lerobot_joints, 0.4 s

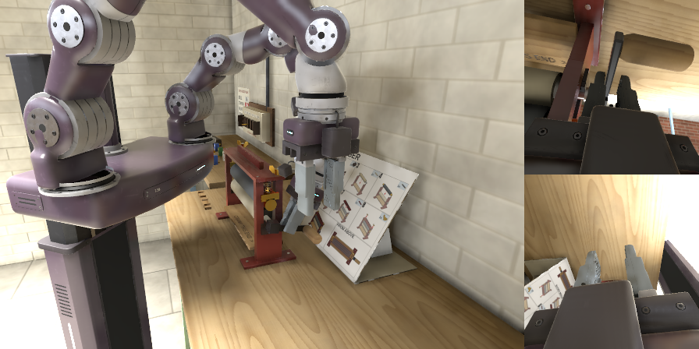R joints -4 27 3 98 0 51 50, 481 -156 313, 2 0 -100, -72 -70 -1, 34. L joints 0 42 21 99 25 41 17, 360 127 121, -35 -27 -90, 63 -78 -1, 18. Torso joints 793. Base. Camera 555 -605 499, -32 90 -30, 94 34 -1
{"right_j1.pos": -4.5, "right_j2.pos": 27.2, "right_j3.pos": 2.7, "right_j4.pos": 98.3, "right_j5.pos": 0.0, "right_j6.pos": 50.8, "right_j7.pos": 50.3, "right_grip.pos": 37, "left_j1.pos": -0.3, "left_j2.pos": 42.4, "left_j3.pos": 21.4, "left_j4.pos": 99.5, "left_j5.pos": 24.6, "left_j6.pos": 40.5, "left_j7.pos": 17.1, "left_grip.pos": 20, "t1.pos": 792.5, "forward.pos": 0.0, "left.pos": 0.0, "turn_left.pos": 0.0}

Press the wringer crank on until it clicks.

{"right_j1.pos": -4.5, "right_j2.pos": 27.1, "right_j3.pos": 2.7, "right_j4.pos": 98.3, "right_j5.pos": 0.0, "right_j6.pos": 50.8, "right_j7.pos": 50.3, "right_grip.pos": 37, "left_j1.pos": 0.0, "left_j2.pos": 39.7, "left_j3.pos": 19.8, "left_j4.pos": 100.0, "left_j5.pos": 22.3, "left_j6.pos": 42.3, "left_j7.pos": 19.4, "left_grip.pos": 20, "t1.pos": 792.6, "forward.pos": 0.1, "left.pos": -0.1, "turn_left.pos": 0.0}
